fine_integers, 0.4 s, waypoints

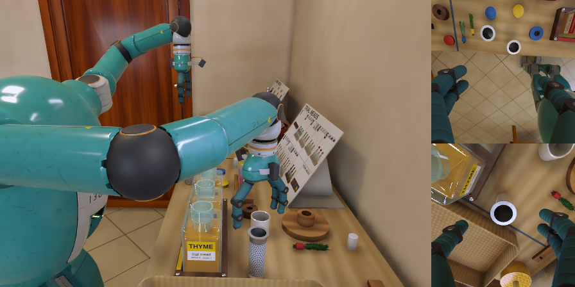R 537 -99 171, 0 0 -100, 81 59 0, 100, tips 0 -59 145, 12 58 147, -12 58 147. L 309 410 334, 0 0 -100, 0 -100 0, 101, tips 0 60 146, 12 -58 147, -12 -58 147. Base. Camera 458 -685 544, -3 94 -34, 100 3 0
53673,-9918,17073,14227,27965,-50,10008,0,-5912,14520,1152,5808,14677,-1151,5804,14681,30859,41036,33377,31390,-27,39,10125,0,5991,14580,1152,-5849,14686,-1151,-5838,14689,0,0,0

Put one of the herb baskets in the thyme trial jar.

53673,-9918,12873,14256,27923,-34,6928,0,-4441,14515,1151,3916,14675,-1152,3938,14680,30865,41031,33369,31408,-8,-9,10185,0,6059,14574,1151,-5941,14677,-1152,-5930,14680,8,3,1
